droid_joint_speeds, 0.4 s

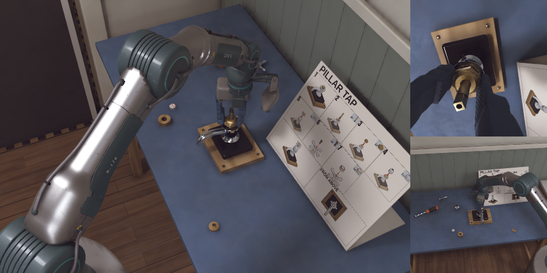R joints -11 56 72 0 51 151, 702 125 939, 1 0 -100, 63 -77 0, 36. Torso joints 270. Base. Camera -28 -489 2000, 45 46 -77, 71 -70 -1

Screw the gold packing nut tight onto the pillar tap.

[0.01, -0.01, 0.03, 0.01, -0.03, 0.44, 1.00, 0.000, 0.000, 0.000, 0.000]
